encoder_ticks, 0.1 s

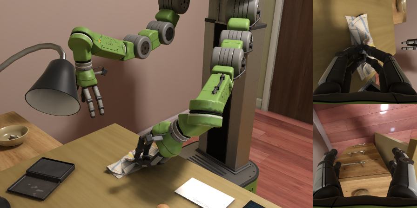R joints -16 41 28 44 121 147 46, 636 -38 765, 0 0 -100, 0 100 0, 126, tips 18 -74 147, 18 74 147, -18 74 147, -18 -74 147. L joints 33 55 17 18 86 -120 98, 669 367 765, 28 -66 -70, -16 -75 64, 0, tips 18 2 146, 18 -8 148, -18 -4 148, -18 7 146. Torso joints 506. Camera 1121 1024 1284, -55 -73 -41, -79 61 0
1866,2511,2362,2551,3419,3723,2577,126,18,-74,147,18,74,147,-18,74,147,-18,-74,147,2421,2674,2245,2254,3026,681,3161,0,18,2,146,18,-8,148,-18,-4,148,-18,7,146,506

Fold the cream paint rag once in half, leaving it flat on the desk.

1866,2511,2361,2551,3419,3722,2577,126,18,-74,147,18,74,147,-18,74,147,-18,-74,147,2420,2675,2243,2255,3024,683,3160,0,18,-28,124,18,38,110,-18,41,109,-18,-37,112,506
